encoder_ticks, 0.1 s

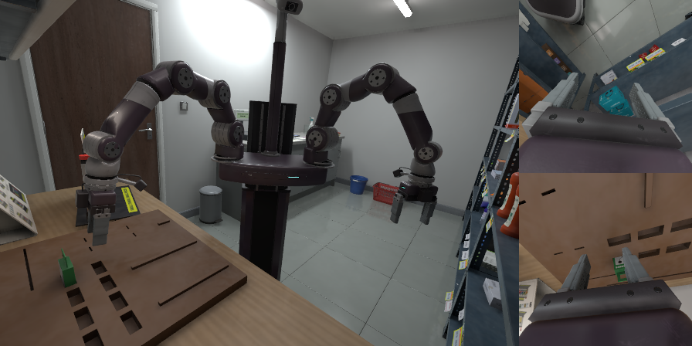R joints 36 31 35 71 -6 34 19, 445 -482 101, 9 -13 -99, 77 63 -2, 59. L joints 43 12 44 92 0 33 -43, 323 432 115, 0 0 -100, 0 100 0, 94. Torso joints 769. Base. Camera 989 -123 438, -96 7 -28, 5 100 7
2457,2403,2451,2857,1981,2433,2266,59,2537,2182,2544,3096,2048,2418,1558,94,769,0,0,2048

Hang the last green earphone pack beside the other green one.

2436,2456,2415,2788,1985,2434,2245,59,2538,2181,2545,3097,2049,2418,1557,94,769,0,0,2048
